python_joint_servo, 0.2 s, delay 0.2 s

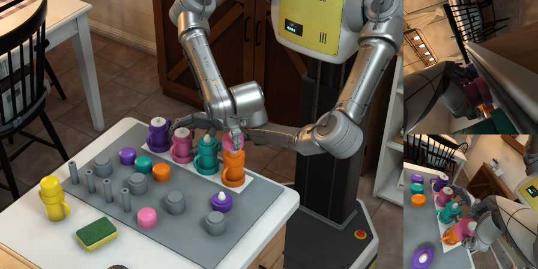R joints 101 14 -103 58 -58 106 10, 553 39 186, 0 1 -100, -68 -73 -1, 49, tips 13 17 134, 27 82 136, 7 82 136, -11 46 61. L joints 61 21 -105 101 -35 -56 33, 544 -155 54, 94 -12 -32, 12 99 0, 69, tips 12 -9 134, 25 -93 135, 7 -94 135, -11 -94 131. Torso joints 835. Base. Camera 1700 908 1366, -59 -51 -63, -63 77 -3
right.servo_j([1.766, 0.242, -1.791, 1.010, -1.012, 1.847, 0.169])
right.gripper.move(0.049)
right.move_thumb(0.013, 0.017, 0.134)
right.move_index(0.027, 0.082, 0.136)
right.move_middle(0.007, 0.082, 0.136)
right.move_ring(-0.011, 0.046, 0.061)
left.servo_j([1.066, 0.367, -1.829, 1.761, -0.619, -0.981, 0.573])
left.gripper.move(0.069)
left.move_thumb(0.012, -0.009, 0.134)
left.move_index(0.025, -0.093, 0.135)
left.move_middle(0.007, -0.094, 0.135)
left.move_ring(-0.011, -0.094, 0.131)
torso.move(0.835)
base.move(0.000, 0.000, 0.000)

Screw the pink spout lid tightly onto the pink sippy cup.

right.servo_j([1.877, 0.378, -1.836, 1.420, -1.372, 1.701, -0.358])
right.gripper.move(0.035)
right.move_thumb(0.017, 0.054, 0.124)
right.move_index(0.024, 0.061, 0.131)
right.move_middle(0.006, 0.063, 0.129)
right.move_ring(-0.011, 0.046, 0.060)
left.servo_j([1.066, 0.367, -1.829, 1.761, -0.618, -0.980, 0.572])
left.move_index(0.025, -0.094, 0.135)
